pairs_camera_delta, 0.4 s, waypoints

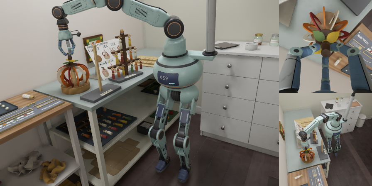R -462 -260 1350, 8 91 40, -51 38 -77, 29, tips 0 -23 147, 19 11 147, -20 11 146. Base. Camera 1283, -7 -91 -40

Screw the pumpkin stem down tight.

position x=+0 y=+0 z=+0 rotation rx=-4.0 ry=-44.4 rz=-19.6 grip=+1 thumb thumb_x=+0 thumb_y=+0 thumb_z=+0 index index_x=+0 index_y=+0 index_z=+0 middle middle_x=+0 middle_y=+0 middle_z=+0
